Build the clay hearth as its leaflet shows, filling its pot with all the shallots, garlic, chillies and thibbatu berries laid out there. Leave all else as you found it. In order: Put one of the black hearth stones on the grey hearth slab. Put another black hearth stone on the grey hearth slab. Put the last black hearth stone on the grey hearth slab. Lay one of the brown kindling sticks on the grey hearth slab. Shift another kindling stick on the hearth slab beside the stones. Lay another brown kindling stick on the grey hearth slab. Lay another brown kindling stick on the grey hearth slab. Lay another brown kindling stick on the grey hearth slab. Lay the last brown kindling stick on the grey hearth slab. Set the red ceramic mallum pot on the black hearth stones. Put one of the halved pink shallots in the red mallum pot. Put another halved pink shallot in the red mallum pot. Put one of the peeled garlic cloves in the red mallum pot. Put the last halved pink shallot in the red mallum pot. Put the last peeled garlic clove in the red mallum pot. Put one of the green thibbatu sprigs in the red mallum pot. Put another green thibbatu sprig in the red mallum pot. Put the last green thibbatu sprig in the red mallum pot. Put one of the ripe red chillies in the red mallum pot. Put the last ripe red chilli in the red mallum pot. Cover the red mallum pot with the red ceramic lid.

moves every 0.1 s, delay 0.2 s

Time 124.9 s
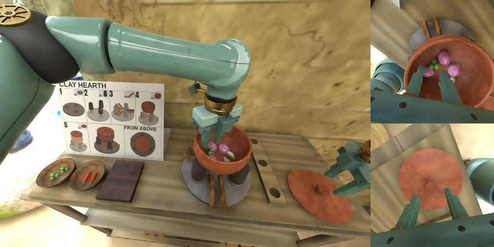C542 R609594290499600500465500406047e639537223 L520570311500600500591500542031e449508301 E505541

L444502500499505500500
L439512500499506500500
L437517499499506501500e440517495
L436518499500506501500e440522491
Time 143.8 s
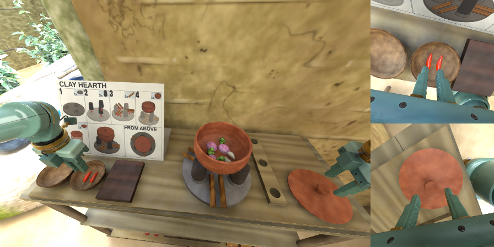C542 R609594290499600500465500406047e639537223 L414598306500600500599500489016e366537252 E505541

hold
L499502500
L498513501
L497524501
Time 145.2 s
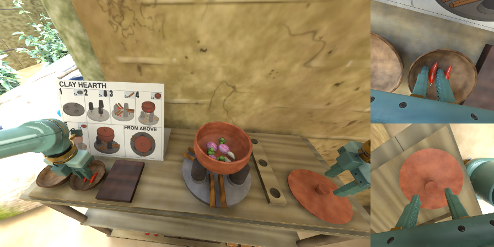C542 R609594290499600500465500406047e639537223 L412612306500600500600500491016e366539253 E505541

hold
hold
L499499500500500500492
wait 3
L500500499500500500496
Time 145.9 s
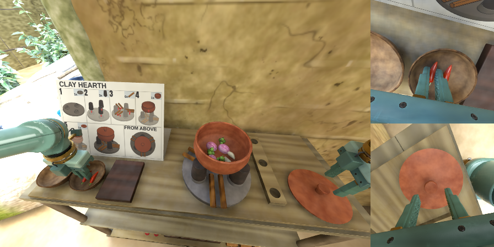C542 R609594290499600500465500406047e639537223 L412611306500600500600500491011e366539252 E505541

hold
hold
hold
L502487500
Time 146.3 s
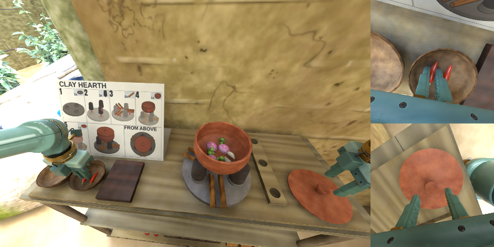C542 R609594290499600500465500406047e639537223 L412611306500600500600500491010e366539252 E505541

L507475501
L524466503
L542465505
L555467507e520480545
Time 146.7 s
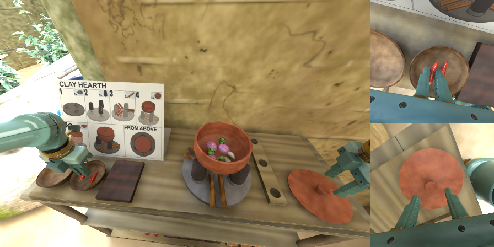C542 R609594290499600500465500406047e639537223 L414605306500600500600500491010e366539252 E505541

L562471507
L564473507500500500500
L565474507
L565475507
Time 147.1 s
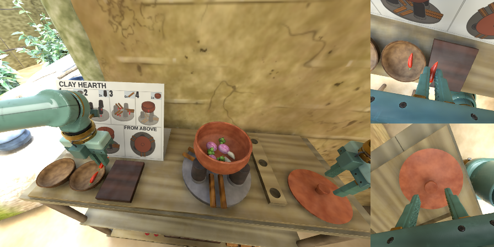C542 R609594290500600500465500406047e639537223 L437591309499600500600501491010e373531269 E505541

L565474507
L566473508
L565474508
L566474508501500499500
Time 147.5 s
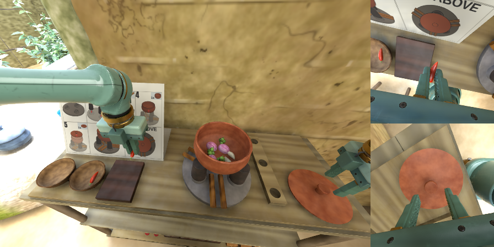C542 R609594290500600500465500406047e639537223 L464581312499600499600501491010e393520288 E505541

L566474508
L565474508
L565475508
L562482507
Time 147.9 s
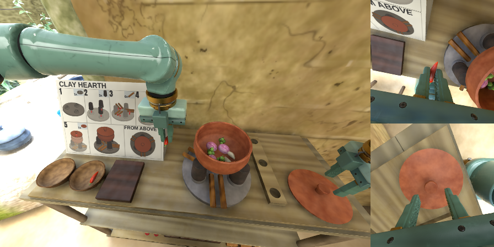C542 R609594290500600500465500406047e639537223 L491570315499600500600501491010e418510298 E505541

L558492507
L545515506
L530536504
L514540503
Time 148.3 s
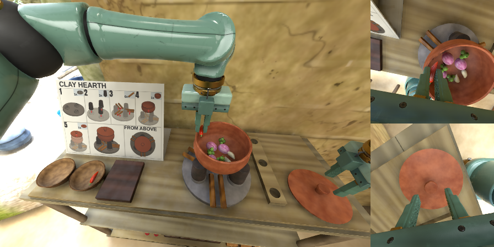C542 R609594290500600500465500406047e639537223 L513564317499600499600501491010e443506300 E505541

L505531502501500499510
L501516500500500499509
L500506499500500499500
hold
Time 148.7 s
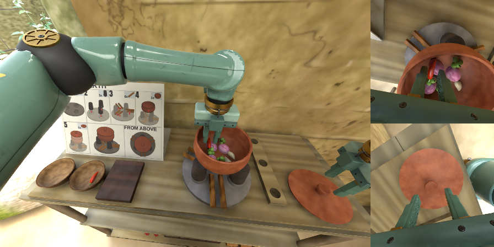C542 R609594290499600500465500406047e639537223 L522579318499600500600501491020e452514302 E505541

hold
hold
L500489500
L499477500
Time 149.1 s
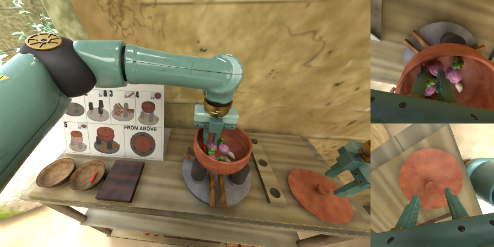C542 R609594290499600500465500406047e639537223 L522579318500600500600500491019e451515303 E505541

L497464499
L491460498500500500506
L476471497
L460489495
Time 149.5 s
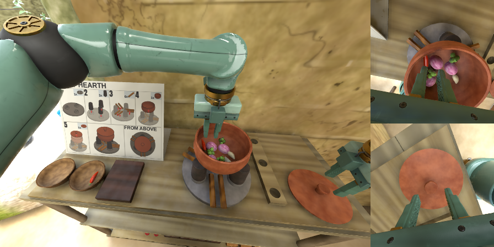C542 R609594290499600500465500406047e639537223 L521569318500600500600500491020e451511301 E505541

L447504493e449502501
L440513492
L439519491
L439522491
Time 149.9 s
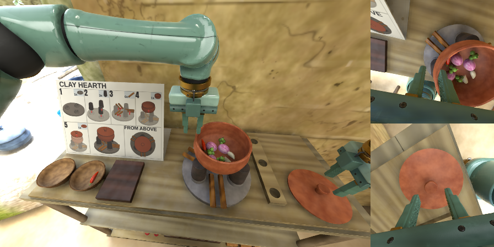C542 R609595290499600500465500406047e639537223 L504565316501600500600500491025e436506300 E505541

L440524491
L440524491
L440524491
L439524491
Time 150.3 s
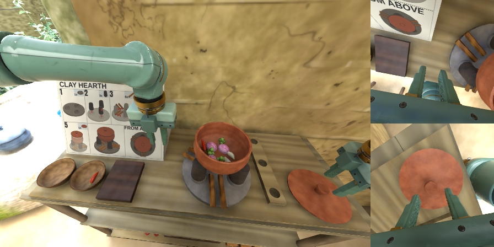C542 R609595290499600500465500406047e639537223 L479575313501600501600499491025e411512297 E505541

L440524491
L439524491
L439524491
L440524491
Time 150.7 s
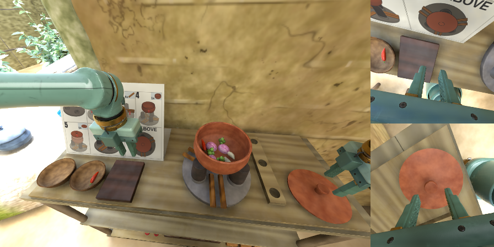C542 R609595290499600500465500406047e639537223 L454584310501600500600499491025e389521285 E505541

L442524492
L445522492
L457517493
L470512495
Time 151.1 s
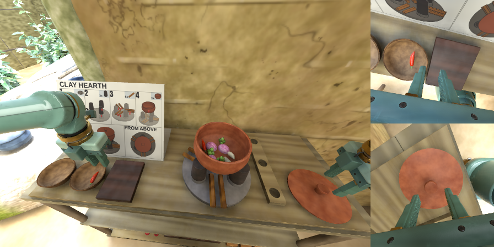C542 R609595290499600500465500406047e639537223 L432593307501600500600499491025e372532267 E505541

L484506498
hold
hold
L500500499
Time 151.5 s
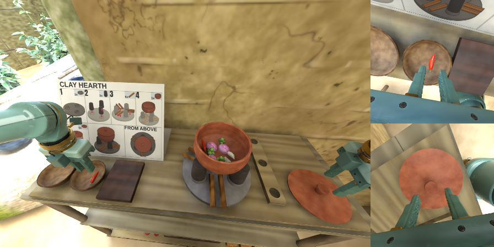C542 R609595290499600500465500406047e639537223 L419598306500600500600500491025e367536255 E505541

L500502499
L500515499
L500528499499501500500
L500533499
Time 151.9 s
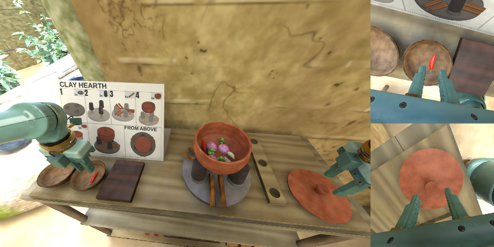C542 R609595290499600500465500406047e639537223 L419599306500600501600500491025e367536255 E505541

L500529500
L500516499
L500505499
hold
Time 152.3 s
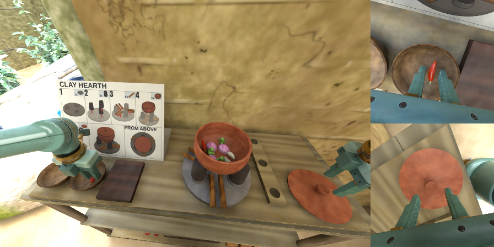C542 R609595290499600500465500406047e639537223 L419611305500600499600500490025e368539258 E505541

hold
L500500500501500500482
hold
hold
hold
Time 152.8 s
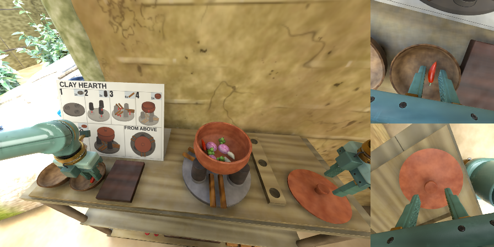C542 R609595290499600500465500406047e639537223 L419612305500600500600500490023e367539257 E505541

hold
L500499500500500500496
L500499499500500500504
hold
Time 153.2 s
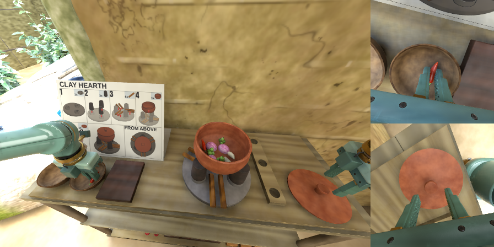C542 R609595290499600500465500406047e639537223 L419612305500600500600500490010e367539257 E505541

hold
L500500500
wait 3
L503488500
L509475500
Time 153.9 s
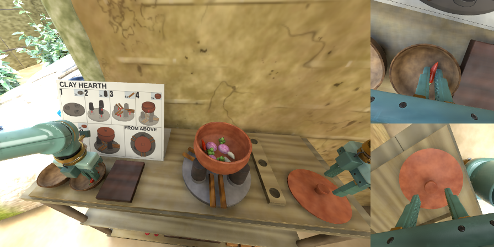C542 R609595290499600500465500406047e639537223 L419612305500600500600500490010e367539257 E505541

L521462500
L535457501
L549461502
L559467502e531474549
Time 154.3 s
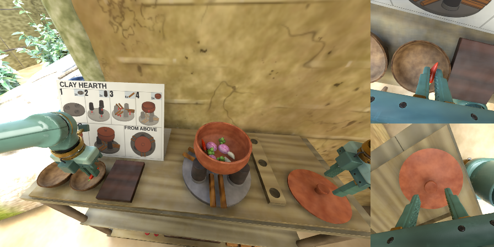C542 R609595290499600500465500406047e639537223 L421605305500600501600500490010e368537259 E505541

L564472502
L566473501
L566473501
L565473501
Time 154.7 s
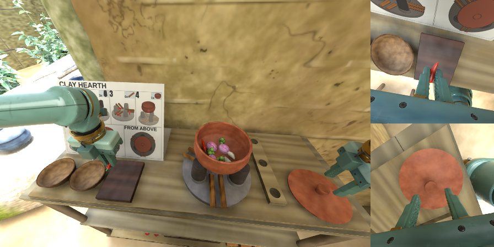C542 R609594290500600500465500406047e639537223 L445588306499600500600501490010e380527277 E505541

L565474502
L565474502
L566474502
L566475501
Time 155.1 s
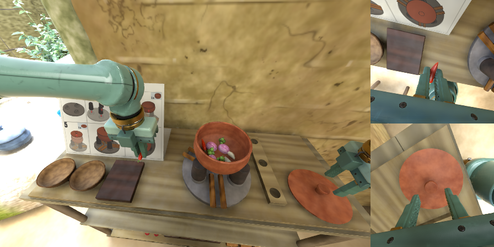C542 R609594290500600500465500406047e639537223 L472578306499600500600501490010e402515293 E505541

L568479501
L569485502
L570497502
L569508502e566511502
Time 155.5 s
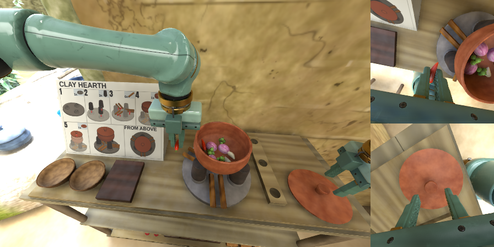C542 R609594290500600500465500406047e639537223 L499568307499600500600501490010e428505299 E505541

L564519502e561521501
L554524502
L537526501
L519523500502500498510
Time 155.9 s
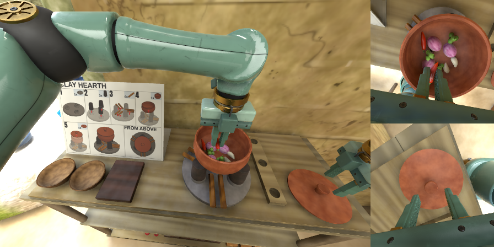C542 R609595290499600500465500406047e639537223 L527570308499600499600501490010e456509300 E505541

L507514500501500499509
L502506500
hold
hold
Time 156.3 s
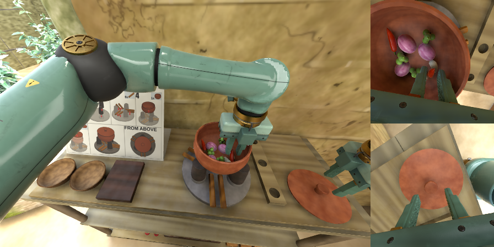C542 R609595290499600500465500406047e639537223 L538579308500600500600500490019e466516299 E505541

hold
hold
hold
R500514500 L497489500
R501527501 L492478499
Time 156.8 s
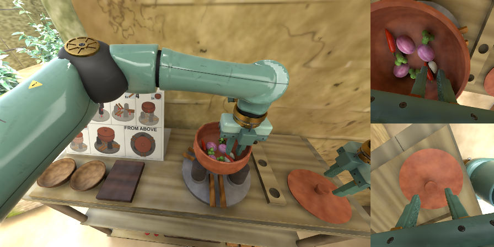C542 R609595290499600500465500406047e639537223 L538580308500600500600500490019e466516299 E505541

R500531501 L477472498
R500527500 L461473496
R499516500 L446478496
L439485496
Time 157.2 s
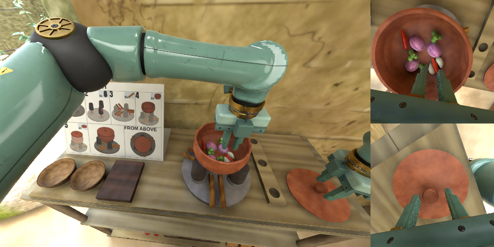C542 R609605291499600500465500406048e638538225 L531571308500600500600500490019e461511299 E505541

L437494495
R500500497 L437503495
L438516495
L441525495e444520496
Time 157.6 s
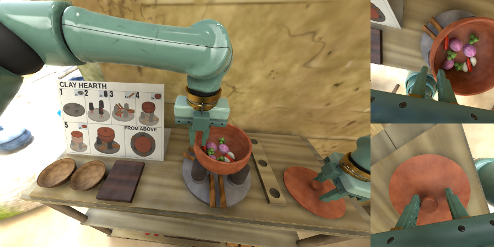C542 R610608291499600501465500406048e639539225 L507566306501600501599499490019e438505299 E505541

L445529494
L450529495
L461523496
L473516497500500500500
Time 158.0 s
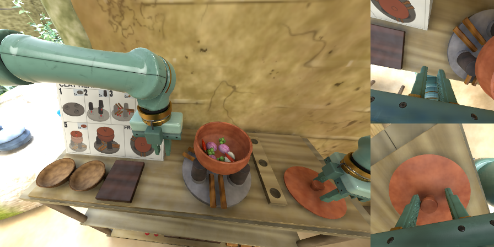C542 R610607291499600501465501406048e639539225 L483576304500600500600500490019e414511297 E505541

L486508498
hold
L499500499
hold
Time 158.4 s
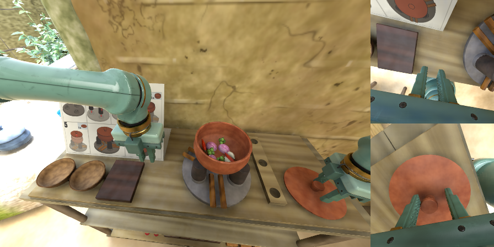C542 R610608291499600501465500406048e639539225 L474581304501600500600499490019e402517294 E505541

R500498500
R500492500
R500485500
R498476502500500499500
R496471504
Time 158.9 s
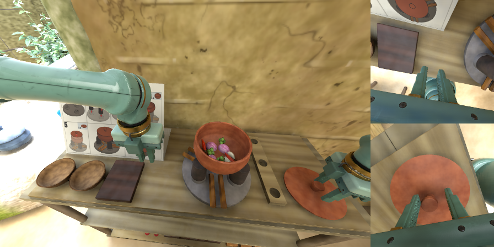C542 R610606291499600500465500406047e639538225 L473582304500600500600500490019e402517294 E505541

R495474506
R495482506
R497490504
hold
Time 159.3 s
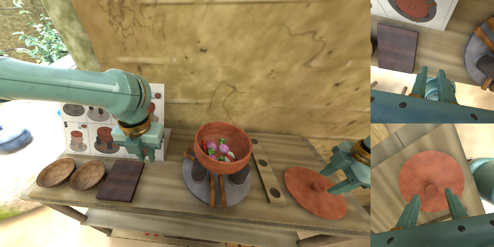C542 R608595293500600500465500406047e639537226 L473582304500600500600500490019e402517294 E505541

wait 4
R501500499
hold
hold
hold
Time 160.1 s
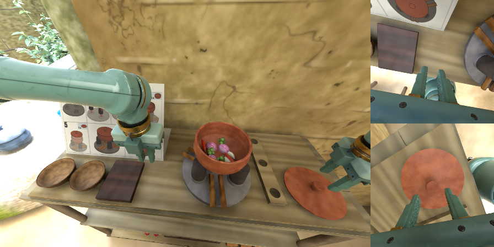C542 R608594293500600500465500406047e639536227 L473582304500600500600500490019e402517294 E505541

R499514500
R499528499
R499533499
R500529499
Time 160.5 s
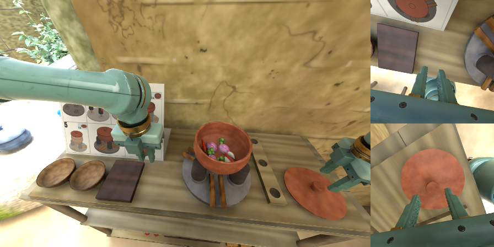C542 R608594293500600500465500406047e639537227 L473582304500600500600500490019e402517294 E505541

R500517499
hold
hold
R499499500
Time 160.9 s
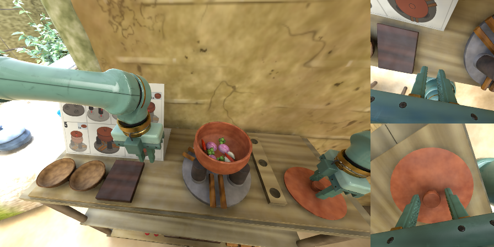C542 R608608293500600500465500406047e638538228 L473582304500600500600500490019e402517294 E505541

R499500500500500500460
R500500500500500500460
R500499499500500500469
hold
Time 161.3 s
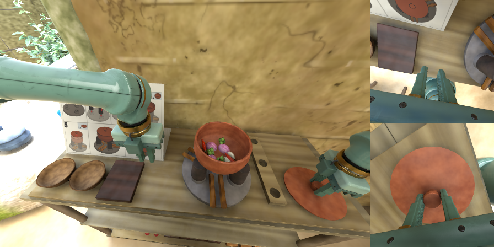C542 R608608293500600500465500406031e638538229 L473582304500600500600500490019e402517294 E505541

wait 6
R496489501
R491478502
R481466504
R472457506e497485518
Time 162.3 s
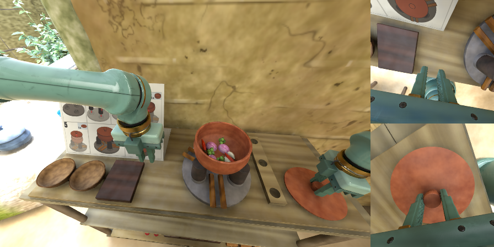C542 R607607293500600500465500406031e638538229 L473582304500600500600500490019e402517294 E505541

R465450509
R460447510
R458447509
R457447510500500501500
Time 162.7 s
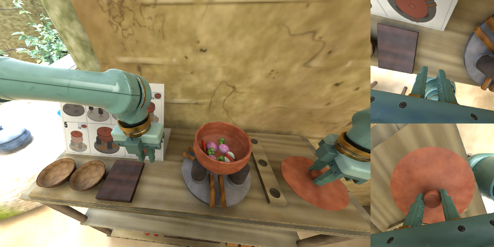C542 R597590296501600500465500406031e637533235 L473582304500600500600500490019e402517294 E505541

R456448510
R454452510
R448464512
R441477514e465478544
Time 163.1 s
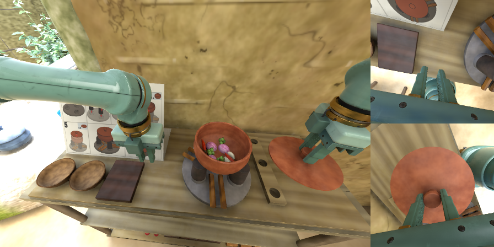C542 R582571299500600500465500406031e631523249 L473582304500600500600500490019e402517294 E505541

R436491515e459484546
R435498515
R438502513
R445502512
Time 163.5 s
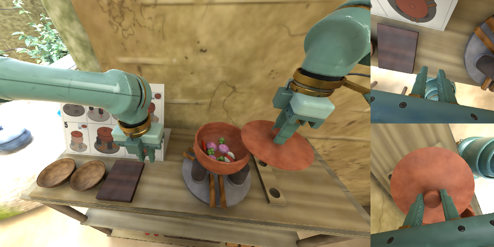C542 R556559305501600500465500406031e617514267 L473582304500600500600500490019e402517294 E505541

R457502509
R471502507
R485501504
hold
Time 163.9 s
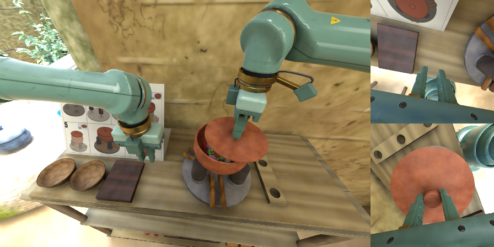C542 R535560310501600499465500406031e600512281 L473582304500600500600500490019e402517294 E505541

hold
hold
R500498499
hold
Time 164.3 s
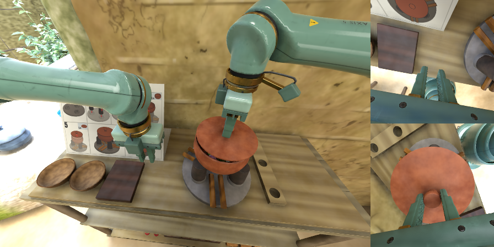C542 R530561311500600500465500406031e596513284 L473582304500600500600500490019e402517294 E505541

R499501499
R497506500
R496510500
R498510500
R499507499
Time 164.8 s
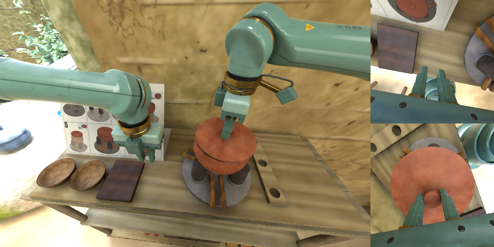C542 R529562311500600500465500406031e596514284 L473582304500600500600500490019e402517294 E505541

hold
R500501499
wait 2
R500498500
hold
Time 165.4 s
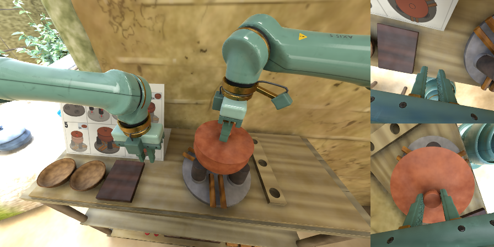C542 R529565312500600500465500406031e596515285 L473582304500600500600500490019e402517294 E505541

hold
hold
R500500499500500500515
R500500499
hold
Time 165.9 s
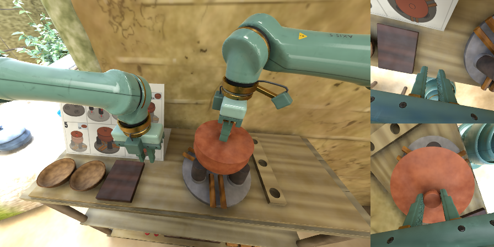C542 R529565312500600500465500406031e596515285 L473582304500600500600500490019e402517294 E505541

hold
R500499499
R500493499
R500483499
R505471496
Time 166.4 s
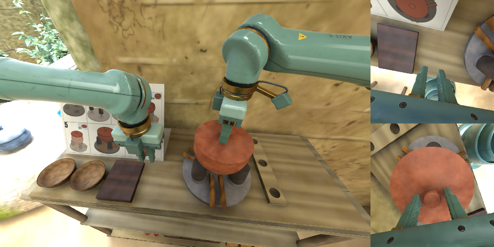C542 R529565312500600500465500406046e596515285 L473582304500600500600500490019e402517294 E505541

R511461493
R523465486
R535475479
R543484475
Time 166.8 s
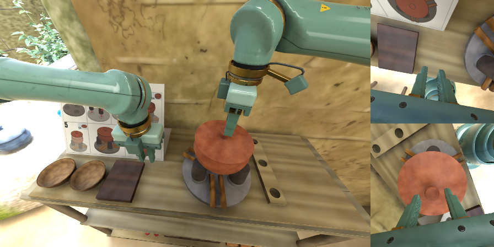C542 R530557311500600500465500406046e597509282 L473582304500600500600500490019e402517294 E505541

R545488474
R538491477
R529493482
R517496490
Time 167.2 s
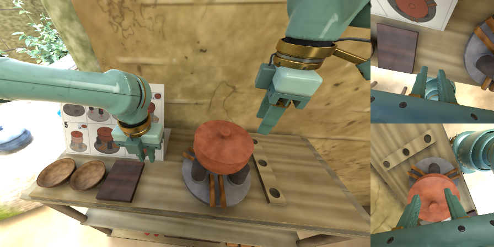C542 R546546301500600501465501406046e611506270 L473582304500600500600500490019e402517294 E505541

R507499495
hold
hold
R500499500
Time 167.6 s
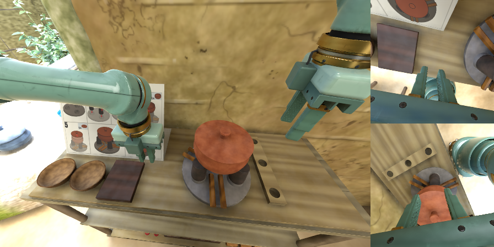C542 R555544296500600500465500406046e617507263 L473582304500600500600500490019e402517294 E505541

hold
hold
hold
hold
